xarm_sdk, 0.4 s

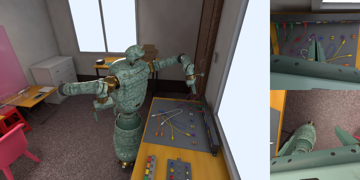R 298 -427 259, 0 1 -100, -36 -93 -1, 110. L 567 248 245, 34 8 -94, 28 -96 2, 3. Base. Camera 993 -800 860, -64 60 -48, 70 71 -5
right.set_servo_cartesian([297.7, -427.0, 258.6, -179.6, 0.4, -21.0])
right.set_gripper_position(850)
left.set_servo_cartesian([567.0, 248.1, 244.6, 178.5, -20.6, 16.7])
left.set_gripper_position(22)
base.move(0.0, 0.0, 0.0)

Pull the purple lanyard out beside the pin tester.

right.set_servo_cartesian([297.7, -427.0, 258.8, -179.7, 0.4, -21.0])
left.set_servo_cartesian([520.8, 261.4, 339.7, 179.6, -28.1, 9.4])
left.set_gripper_position(0)
base.move(0.1, 0.0, 0.0)
